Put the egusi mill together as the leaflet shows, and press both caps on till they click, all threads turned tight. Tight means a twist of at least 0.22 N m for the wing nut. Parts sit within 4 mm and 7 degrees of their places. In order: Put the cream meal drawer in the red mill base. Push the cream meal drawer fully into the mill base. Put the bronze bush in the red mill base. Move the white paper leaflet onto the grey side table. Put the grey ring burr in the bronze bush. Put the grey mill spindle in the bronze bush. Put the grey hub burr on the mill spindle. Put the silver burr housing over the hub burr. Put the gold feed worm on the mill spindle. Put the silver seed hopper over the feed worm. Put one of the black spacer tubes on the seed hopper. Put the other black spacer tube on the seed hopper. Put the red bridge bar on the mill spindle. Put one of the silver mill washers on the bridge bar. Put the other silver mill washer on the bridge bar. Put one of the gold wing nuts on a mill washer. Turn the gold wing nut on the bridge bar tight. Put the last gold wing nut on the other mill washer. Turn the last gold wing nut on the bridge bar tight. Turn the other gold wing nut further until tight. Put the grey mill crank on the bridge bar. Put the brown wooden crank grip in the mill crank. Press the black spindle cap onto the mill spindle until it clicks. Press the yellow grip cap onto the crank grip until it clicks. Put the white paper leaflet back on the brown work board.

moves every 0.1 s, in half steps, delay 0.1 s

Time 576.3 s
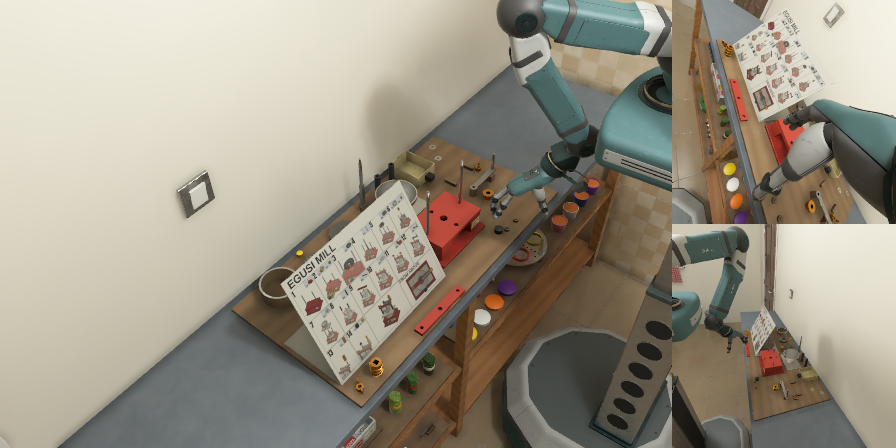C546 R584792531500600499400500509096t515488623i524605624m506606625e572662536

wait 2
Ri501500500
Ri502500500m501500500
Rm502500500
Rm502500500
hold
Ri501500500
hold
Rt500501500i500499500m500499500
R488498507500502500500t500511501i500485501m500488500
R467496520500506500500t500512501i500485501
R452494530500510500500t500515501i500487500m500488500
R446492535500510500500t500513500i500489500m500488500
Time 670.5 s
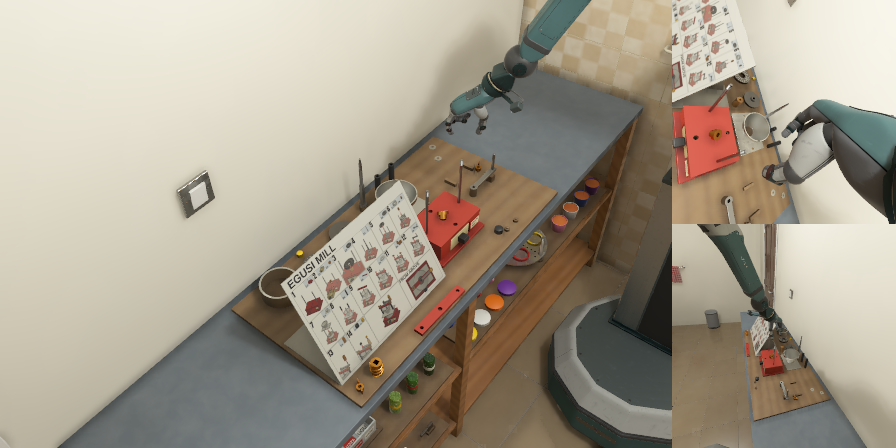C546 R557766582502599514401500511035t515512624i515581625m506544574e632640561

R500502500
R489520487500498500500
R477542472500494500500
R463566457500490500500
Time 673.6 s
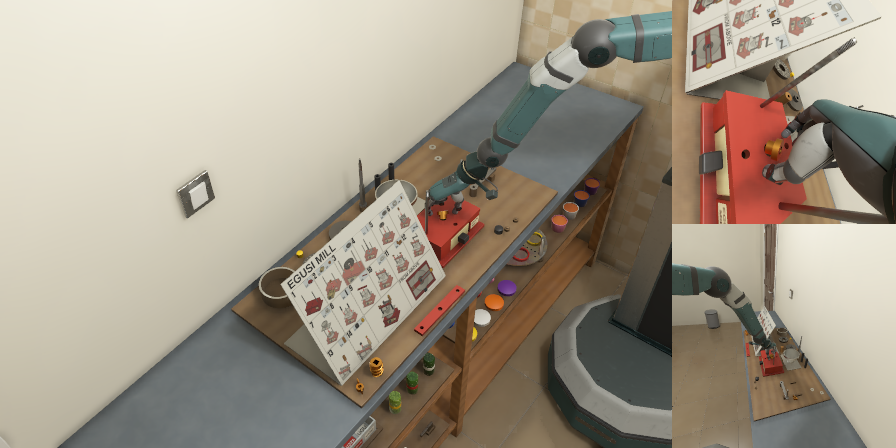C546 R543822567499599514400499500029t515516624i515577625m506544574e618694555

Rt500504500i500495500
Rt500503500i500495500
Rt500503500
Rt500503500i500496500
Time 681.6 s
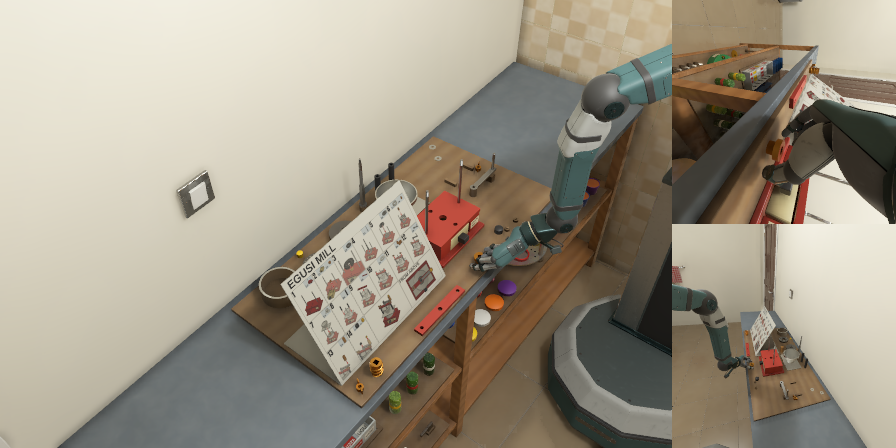C546 R565840539443565550433499426035t515512624i515582625m506544574e621715536

R500458500
R500440500
R500434500
R500444500
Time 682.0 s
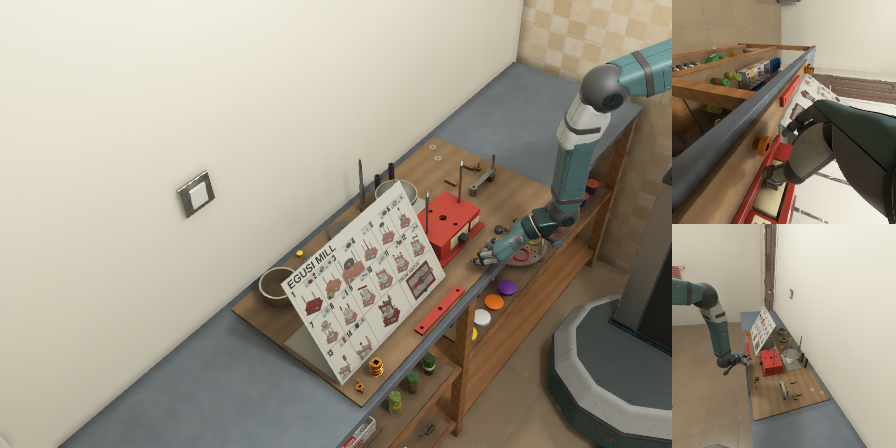C546 R565830539443565550433499425035t515512624i515582625m506544574e618704536

R500460502
R500480502
hold
hold
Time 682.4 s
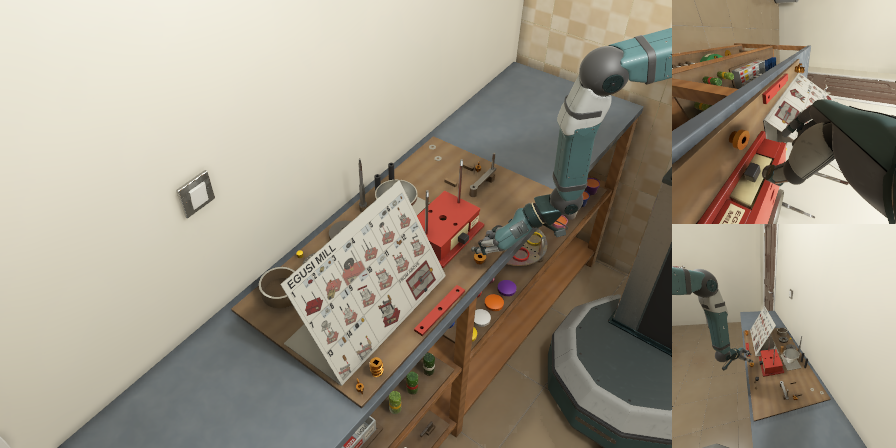C546 R566823539443565550433499425035t515512624i515582625m506544574e617698536

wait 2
Ri501501501m500500501
Rt500494501i502507501m500501511
Rt500486501i505512501m499514535
Rt501479500i506520499m499537547
R500498500t501482498i506515499m501557538
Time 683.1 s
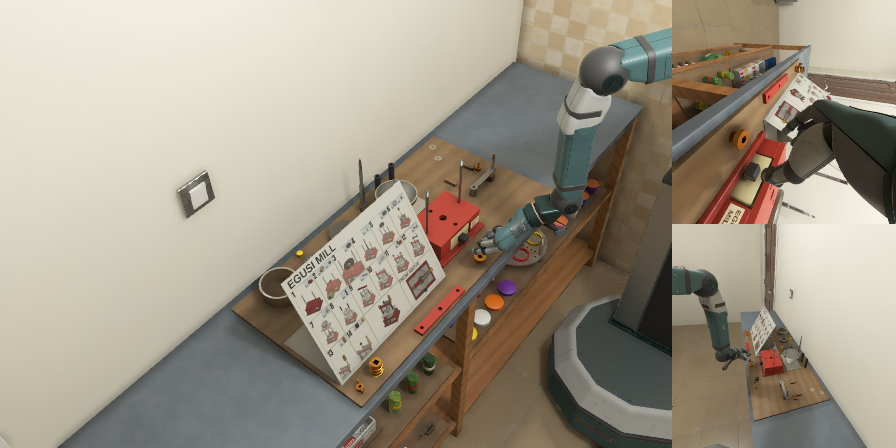C546 R565823539443565550433499425052t514503625i518591627m505548598e617698536

Ri505511498m502545517
Rm501528502
Rm500513499
Rt500499500
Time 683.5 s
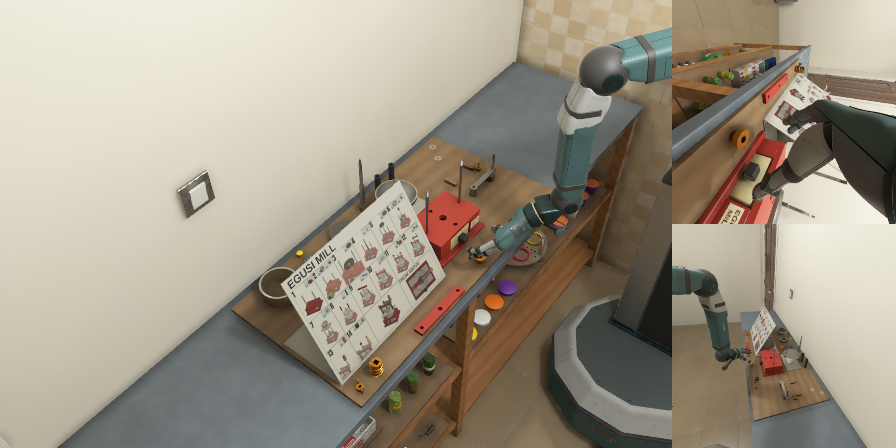C546 R565823539443565550433499425096t515489623i524605625m506601625e617698536

Rt500502501i500499501m500499500
R498500500494504499500t500516501i500488501m500488500
R498498502485510493500t500511501i500487501
R496498502475518489500t500512500i500488500m500488500
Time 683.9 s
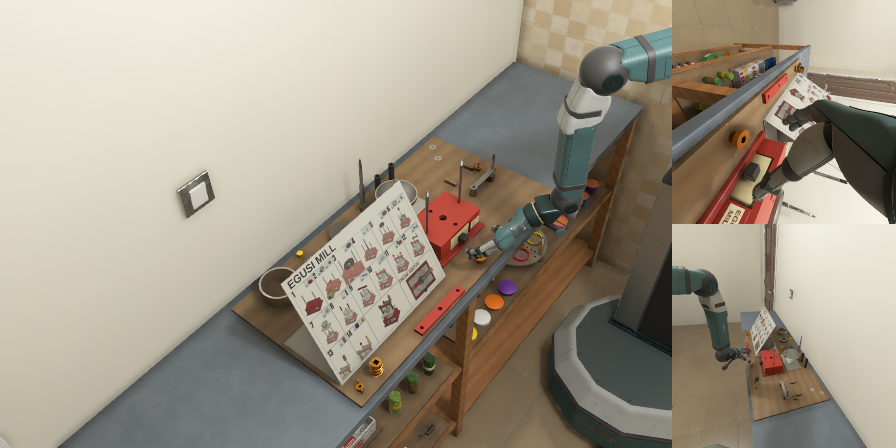C546 R565823539444567549432497427086t515497625i524598626m506598625e617697536

R496498502466524485500t500510500i500490500m500488500
R494498505462530482500t500512500i500489500m500488500
R494496505460534480500t500511500i500489500m500489500
R494496505458538478500t500511500i499496500m500496500
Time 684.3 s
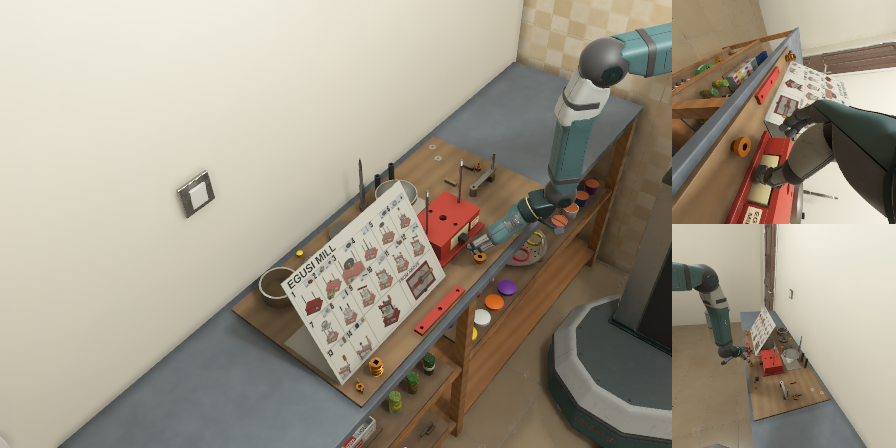C546 R565824539465585538416489446056t515511625i524582626m506582625e616692538

R494496505458540480500t500503500i500496500m500496500
R494498505460540480500t500505499i500496499m500496499
R494500505462542480500t501519496i499487498m500488497
R495500507466540481500t500508499i500496499m500496499
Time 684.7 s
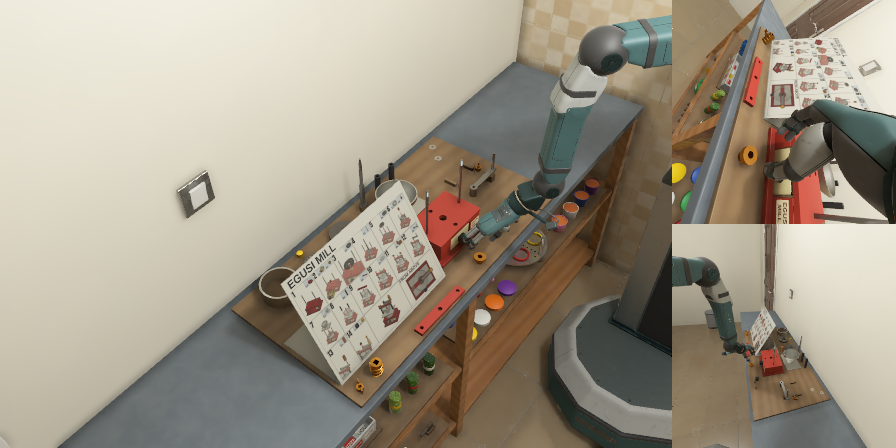C546 R565824539487598518403491477040t516521624i524575625m506576624e616688540

R496500504470536485500t499495501i500503501m500503501
R496498504477530488500t499488502
R498500504483522492500
R500500502489514495500
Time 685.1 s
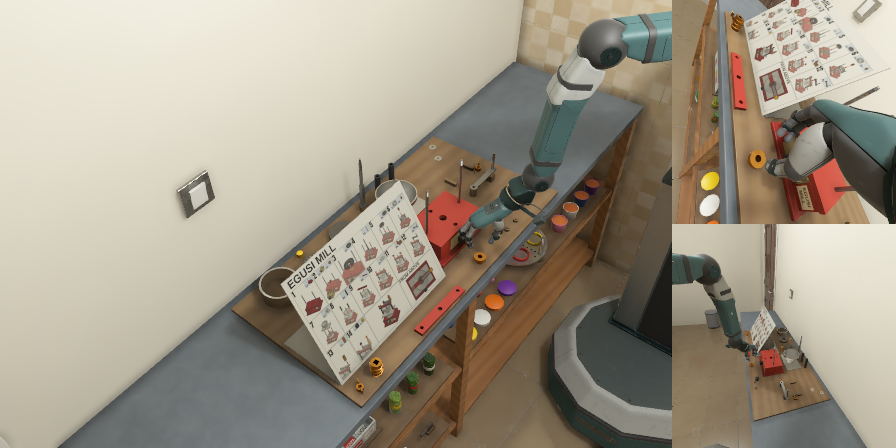C546 R564824540498600503400498498045t515518624i524577626m506578625e616686542

hold
hold
hold
hold
hold
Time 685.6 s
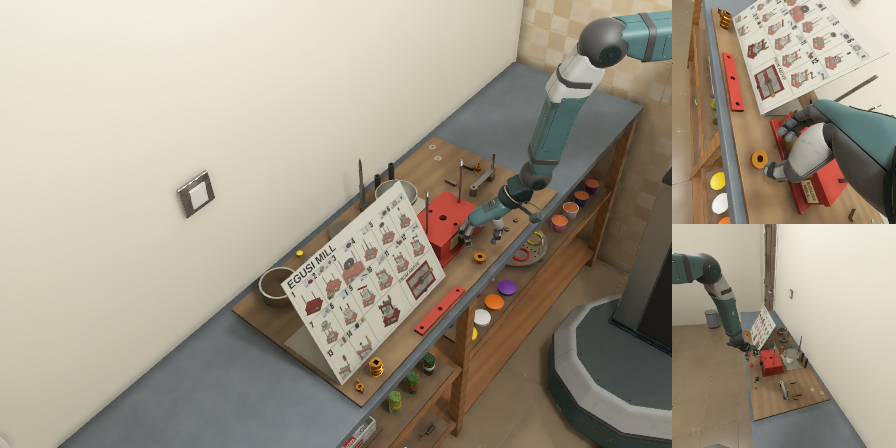C546 R565824540499600500400499502047t515516624i524578626m506578625e616686542

hold
R498522502500500498500
R498542502
R500552502
R500552500
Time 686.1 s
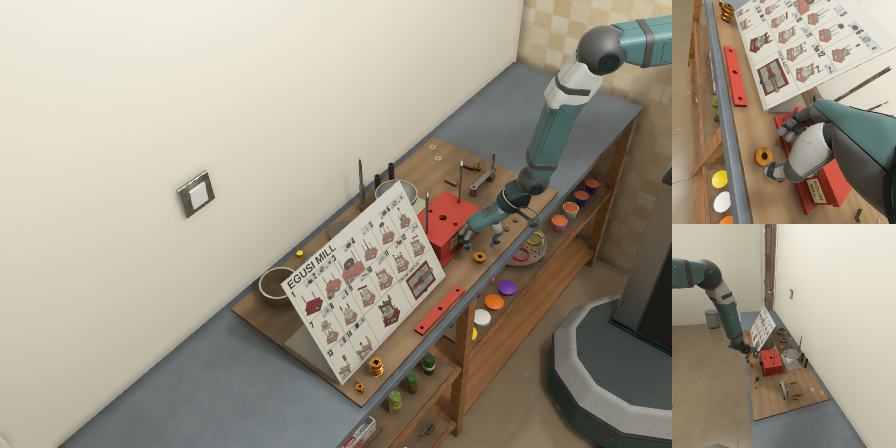C546 R564831540500600500400500503047t515516624i524578626m506578625e616693542

R500546500
R500536500
R500520500
hold
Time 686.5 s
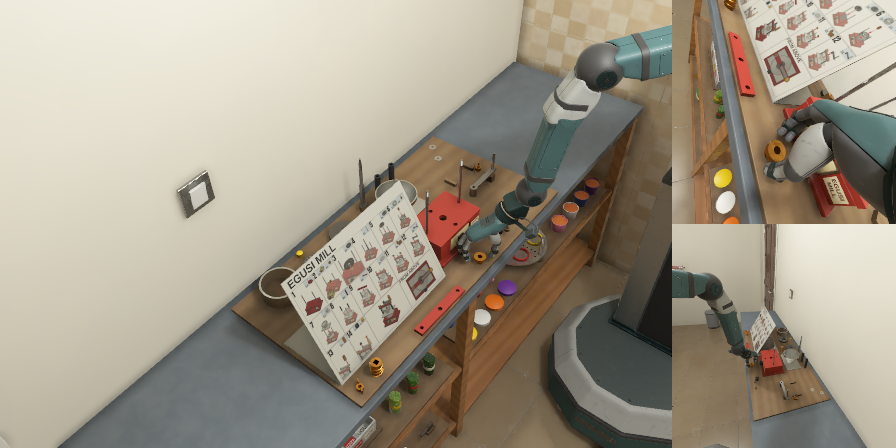C546 R564839540500600500400500503047t515516624i524578626m506578625e617701542

R500500500
hold
Rt500507500i500494500m500495500
hold
Ri500494500m500495500
Rt500505500i500494500m500495500
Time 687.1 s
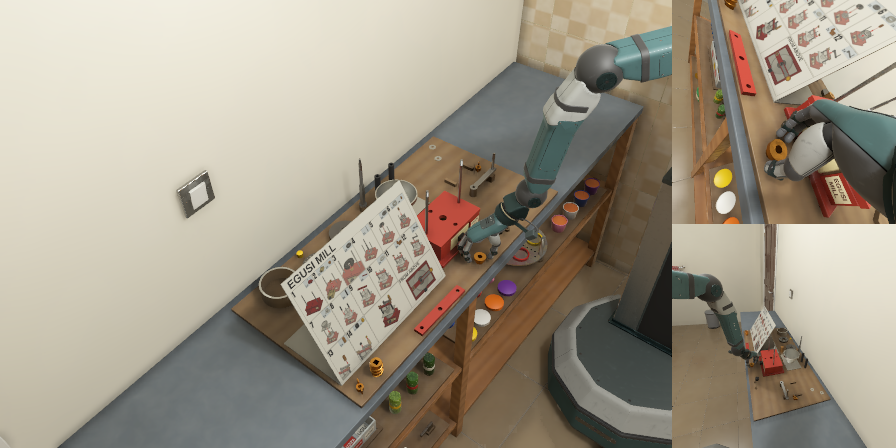C546 R564839540500600500400500503037t515521624i524573626m506574625e617701542

Rt500504500i500494500m500495500
Rt500504500i500494500m500495500
Rt500505500i500494500m500495500
Rt500499500i500499500m500495500
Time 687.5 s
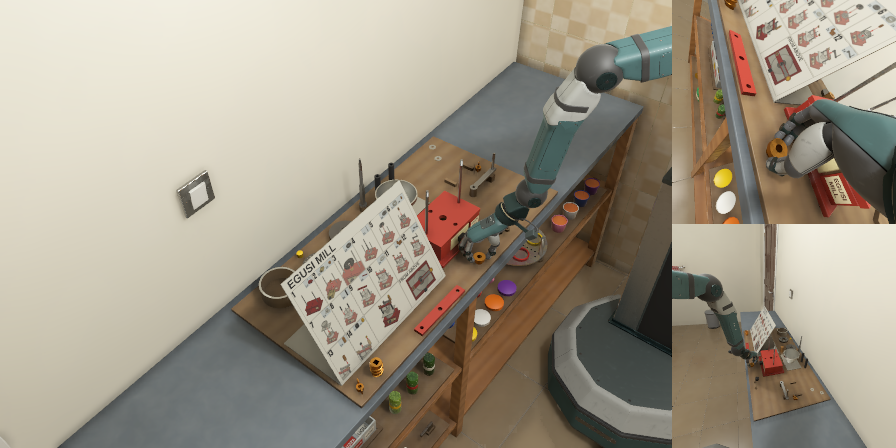C546 R564839540500600500400500503028t515525625i524567626m506569625e617701542

Rt500499500m500495500
Rt501508498i500494498m500498499
Rt502522494i499488497m500494497
Rt503528491i498486496m500491496
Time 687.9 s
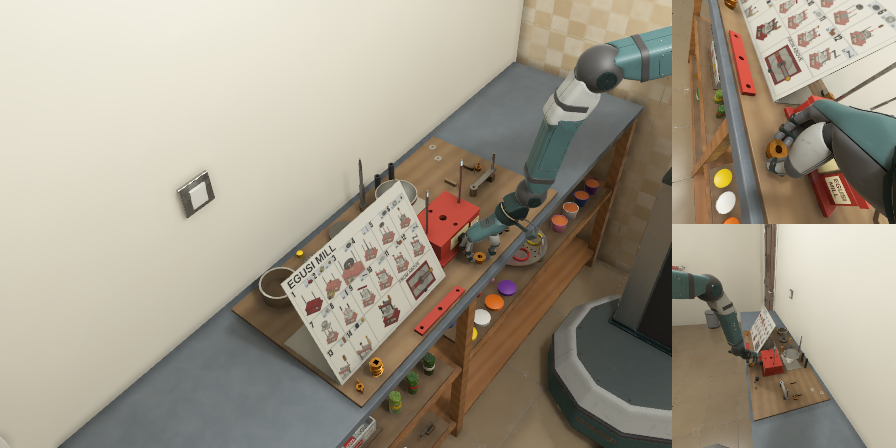C546 R564839540500600500400500503026t515525625i524565626m506566625e617701542

Rt503526492m500490496
Ri497486495
hold
hold
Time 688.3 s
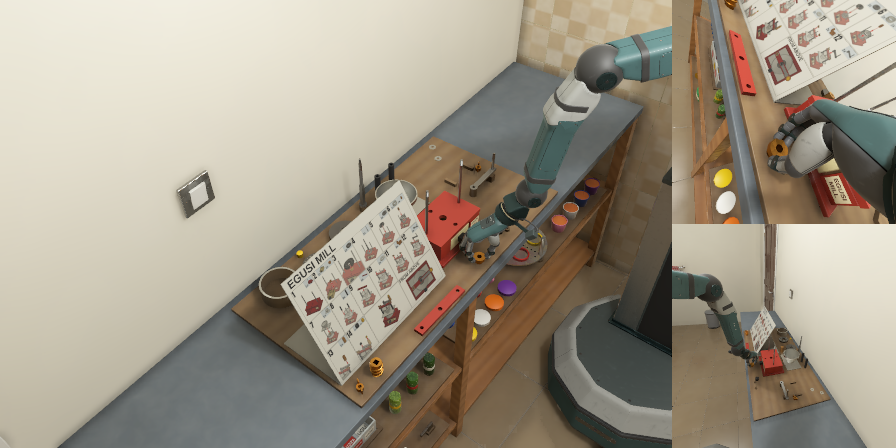C546 R564839540500600500400500503023t514527624i524565626m506565625e617701542

Rt505524492i498486496
hold
Rt506524492
hold
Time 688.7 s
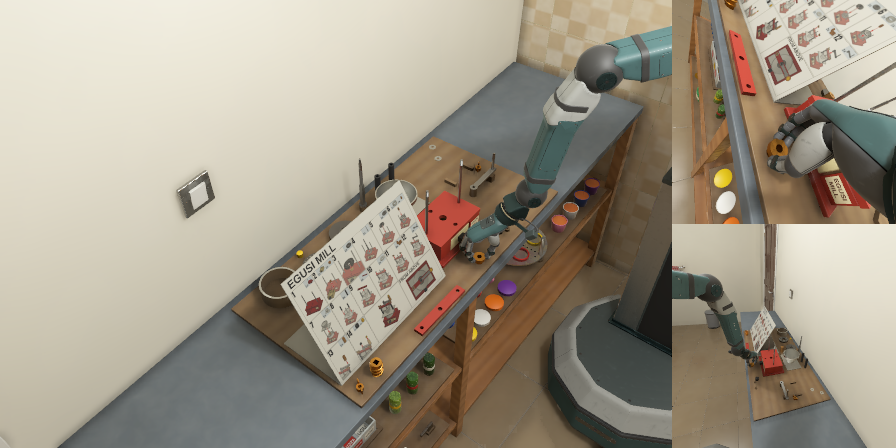C546 R564839540500600500400500503023t515527624i525565626m506565625e617701542

Rt503523493
Rt501523492i497485495
hold
hold
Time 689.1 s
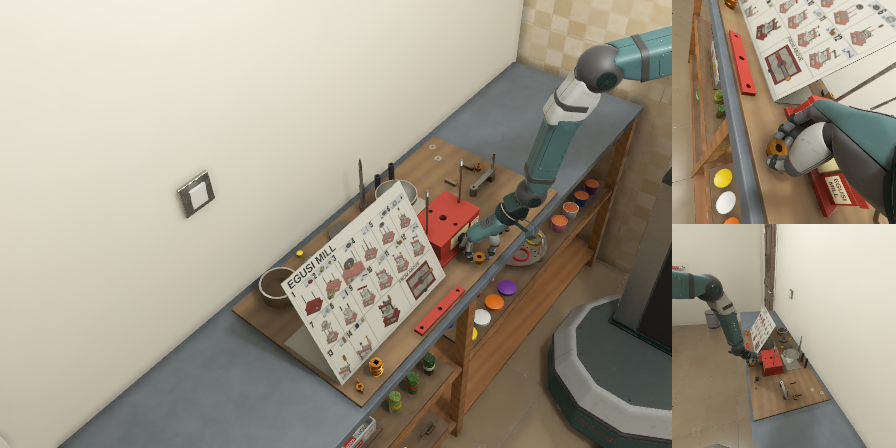C546 R564839540500600500400500503023t516527624i524565626m506565625e617701542

hold
R500474500
R500444502
R496412504
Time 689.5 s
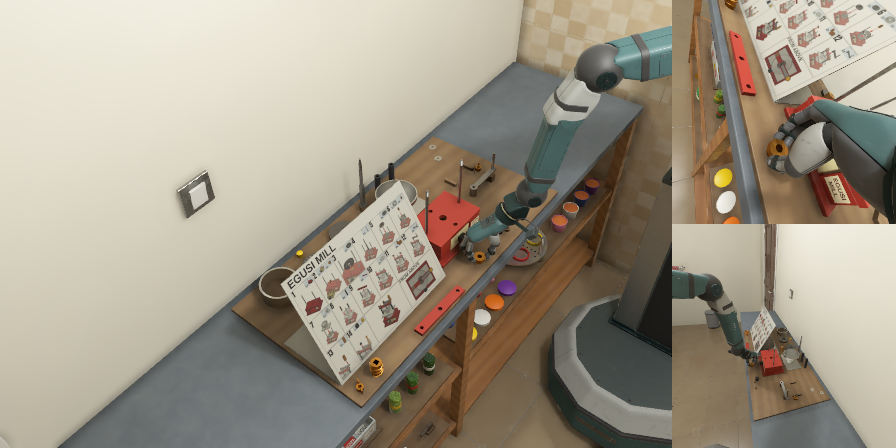C546 R564835540500600500400500503023t515527624i524565626m506565625e616696542

R491394511500502498500
R469396533500506498500
R450414561500510498500
R432448583500514500500
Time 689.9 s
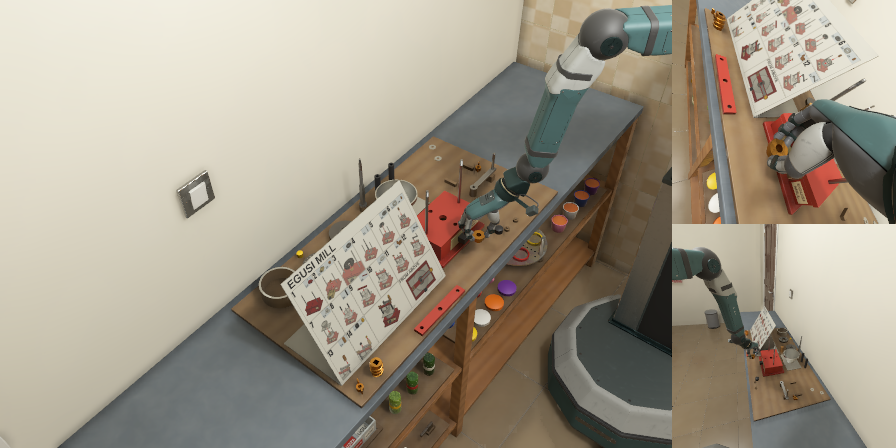C546 R560815545500600500400500506023t515527624i524565626m506565625e617677546

R423480594500516500500
R433510587500514500500
R447530570500512500500
R470542541
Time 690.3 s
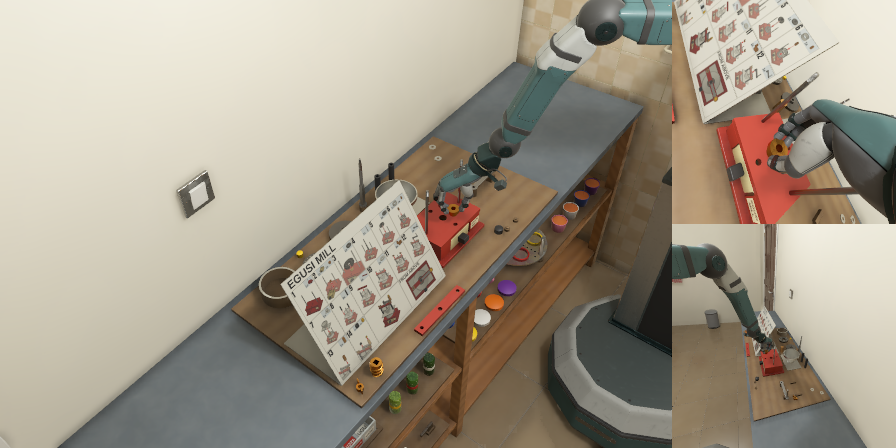C546 R546812562501600500401501516023t515527624i524565626m506565625e617684555

R488542517
R499528506
hold
hold
